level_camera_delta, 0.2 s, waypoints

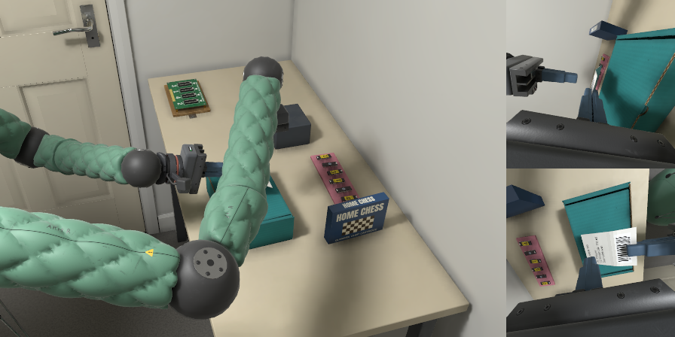R 25 761 999, 0 100 0, -95 0 -31, 0. L -53 787 972, 92 26 30, -25 97 -8, 0. Base. Camera 944, 0 63 78, 100 0 0

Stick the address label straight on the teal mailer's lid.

R500507500500500500500 L500505500500500500501 B499500500
